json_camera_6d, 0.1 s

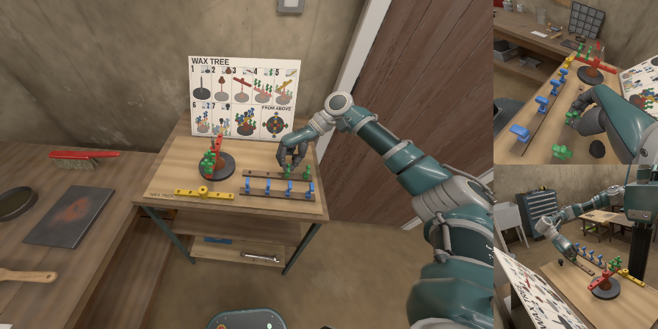R 135 7 590, -9 88 46, -99 -13 4, 3, tips 15 38 124, 24 56 125, 6 56 125, -10 40 64, -21 39 58. Camera 1374, 0 -66 -75
{"arm": {"position": [0.135, 0.007, 0.590], "rotation": [-0.092, 0.455, -0.886, -0.991, -0.126, 0.039], "gripper": 0.003, "thumb": [0.015, 0.038, 0.124], "index": [0.024, 0.056, 0.125], "middle": [0.006, 0.056, 0.125], "ring": [-0.010, 0.040, 0.064], "little": [-0.021, 0.039, 0.058]}}

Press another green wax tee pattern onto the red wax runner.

{"arm": {"position": [0.135, 0.005, 0.588], "rotation": [-0.092, 0.455, -0.886, -0.991, -0.126, 0.038], "gripper": 0.000, "thumb": [0.018, 0.059, 0.115], "index": [0.022, 0.046, 0.121], "middle": [0.005, 0.046, 0.120], "ring": [-0.010, 0.040, 0.061], "little": [-0.020, 0.040, 0.055]}}
